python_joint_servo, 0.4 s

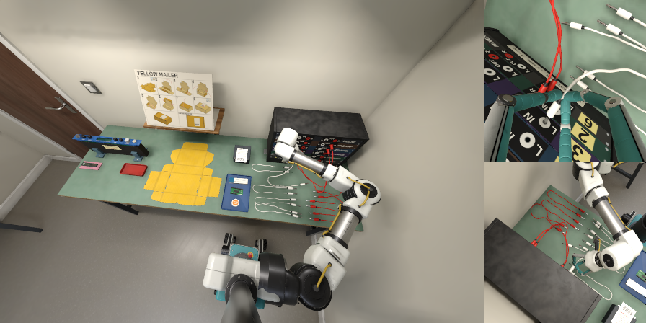R joints 94 39 -92 106 71 -102 -30, 644 -222 995, 22 -32 -92, -6 94 -34, 1, tips 0 -11 200, 4 2 200, -4 3 201. Torso joints 350. Base. Camera 77 4 1859, 50 8 -86, 16 -99 0
arm.servo_j([1.639, 0.672, -1.598, 1.849, 1.248, -1.775, -0.521])
arm.gripper.move(0.001)
arm.move_thumb(0.000, -0.011, 0.200)
arm.move_index(0.004, 0.002, 0.200)
arm.move_middle(-0.004, 0.003, 0.201)
torso.move(0.350)
base.move(0.000, 0.000, 0.000)

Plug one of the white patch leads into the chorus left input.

arm.servo_j([1.627, 0.694, -1.611, 1.891, 1.158, -1.727, -0.506])
arm.gripper.move(0.011)
arm.move_thumb(0.000, 0.003, 0.195)
arm.move_index(-0.014, -0.008, 0.192)
arm.move_middle(0.015, -0.009, 0.192)
